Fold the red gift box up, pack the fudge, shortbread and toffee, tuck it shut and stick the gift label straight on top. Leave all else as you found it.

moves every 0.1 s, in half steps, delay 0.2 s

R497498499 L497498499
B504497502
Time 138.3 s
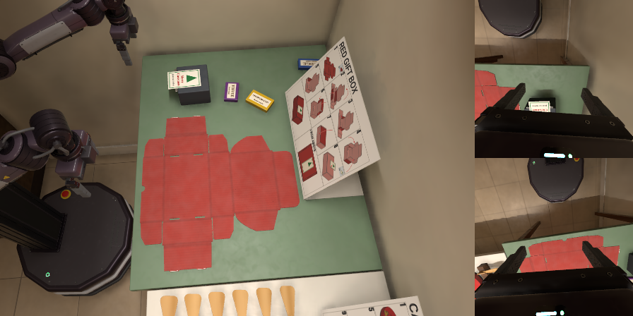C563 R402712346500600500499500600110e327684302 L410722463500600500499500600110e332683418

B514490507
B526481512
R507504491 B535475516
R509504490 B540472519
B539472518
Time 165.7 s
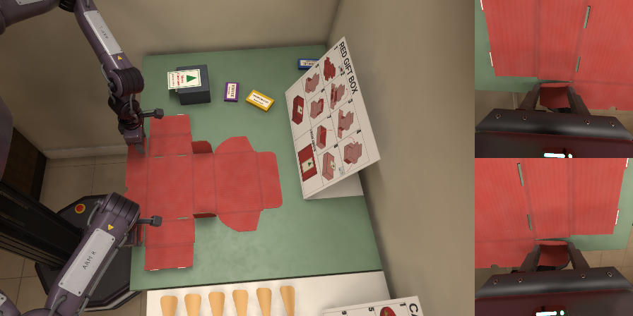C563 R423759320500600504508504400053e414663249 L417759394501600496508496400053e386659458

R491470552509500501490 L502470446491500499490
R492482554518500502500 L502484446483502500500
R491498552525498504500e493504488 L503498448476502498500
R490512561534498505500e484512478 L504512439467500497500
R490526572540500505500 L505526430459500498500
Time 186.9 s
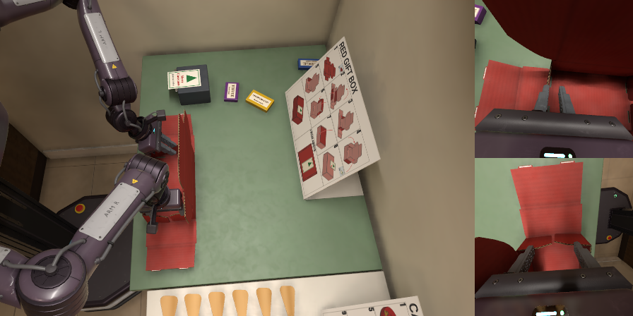C563 R446750331499600501400500493077e427647269 L446752385552586504508500400018e397655450

R507504502500500500500 L507504502501500502506
hold
R506504500500500500500 L512506498
hold
L492504501496500501500
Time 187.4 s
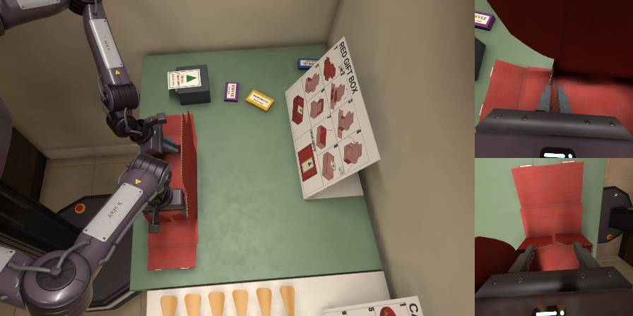C563 R448749331499600501400499493078e427647268 L448752385552585507509503400015e397656449

hold
hold
R495508498
hold
L497502499500500500496
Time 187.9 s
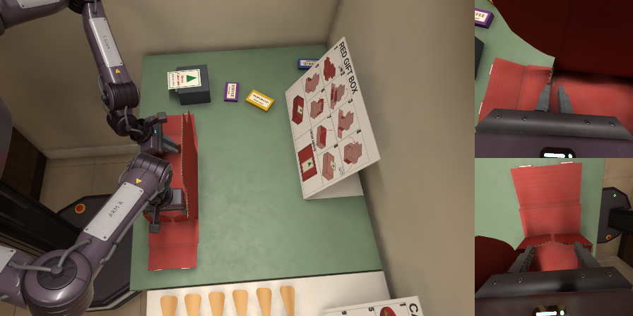C563 R447749331499600500400499493078e427647268 L447752386552585506509501400015e397656450

L494512500499502503500
L488530502498502505500
L482548502495502510505
L474564505495502515489
L472572506495504517500
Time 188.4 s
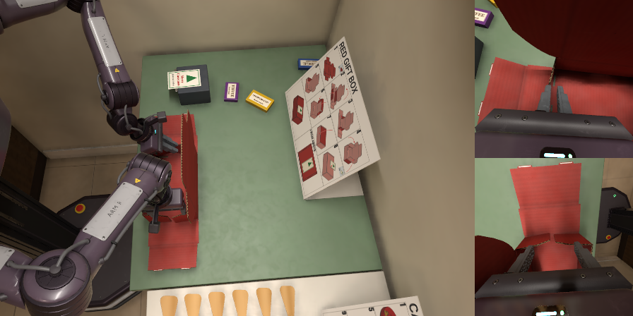C563 R446749331499600501400499492078e427647268 L447753386552585505509500400011e396655451

R504502501 L505504502500500500500
L506502506501498502495
L513502502496498501500
hold
hold
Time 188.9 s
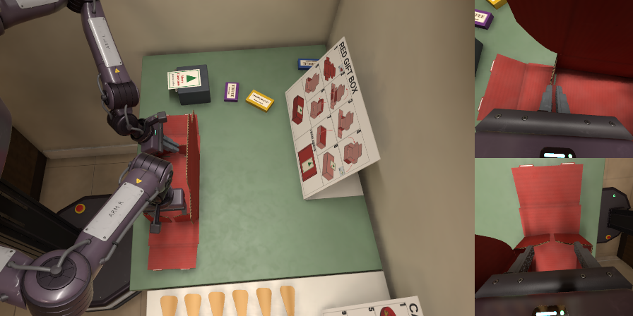C563 R448749331498600500400498493079e427647268 L448753386553585505509500400000e396656451

hold
R497502499 L496504499
hold
R498504501500500500497 L493492505499500503489
R500508500500502500500 L486454514498500507500
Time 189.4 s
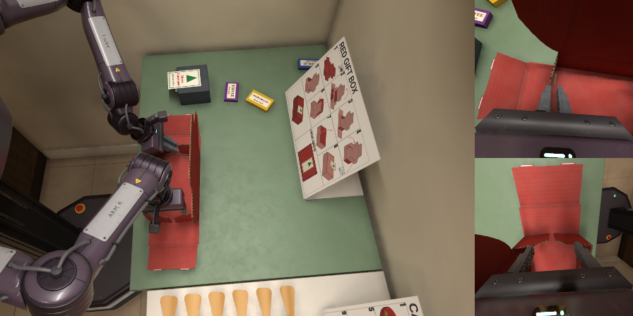C563 R447749331499600500400499493078e427647268 L448753386553585504509500400011e396656451

R501514497500504500500 L484428533497502514500
R501520497501504502495 L493450570493504528500
R503524497501504502496 L504486600491506541500e460456538
R503528497501506502500 L511500613491506546500e475460524
R504532494 L513506612490506544500
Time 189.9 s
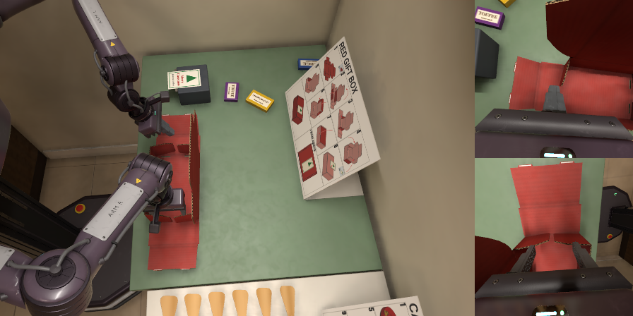C563 R447749331499600500400499495070e427647269 L445743401535594499506497400000e387646461

L511516609490508544500
L509530590491506539500
L509556548495504523500
L503578514500502511500
L499574498
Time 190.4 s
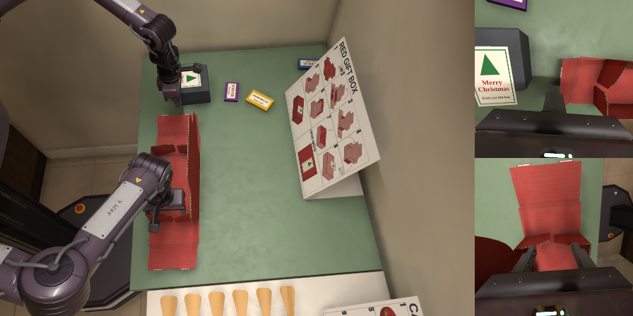C563 R448749332499600500400499496069e427648269 L448750426501600491503491400000e389645459

L501552496
R504532492499502503500 L503526497
hold
hold
L501500497
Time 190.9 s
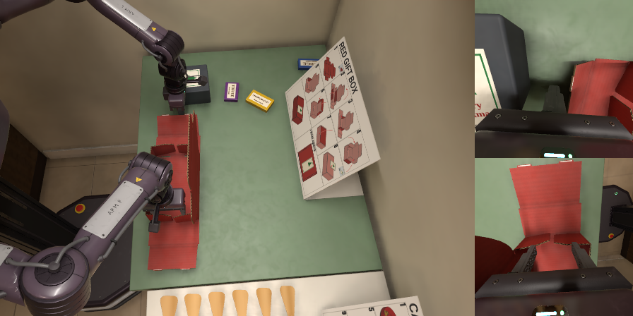C563 R448749332499600499400499496068e427648270 L448762426499600491502491400000e393651455

R502528493501502504509 L502502493
R502524493 L506508481497498499500
R502518493501502502514 L508508469494498496500
R504510492 L506494464486498497500
R502506493 L502482459478500499500
L500482451474500499500
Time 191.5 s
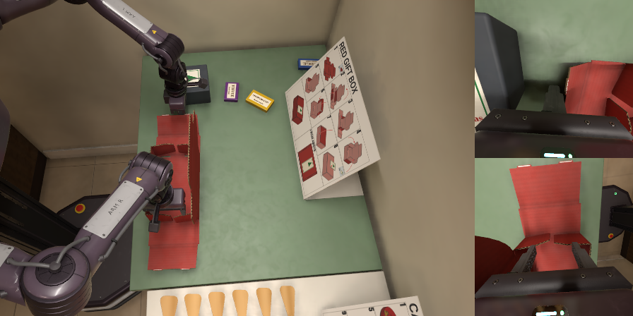C563 R448749332499600499400499496073e427647269 L449763421501599488503488401000e392652455

R499512496 L501484449471500496500
L500478460471500489500
L501468468474502482500
L500458464484502472500
L502454457490502467500
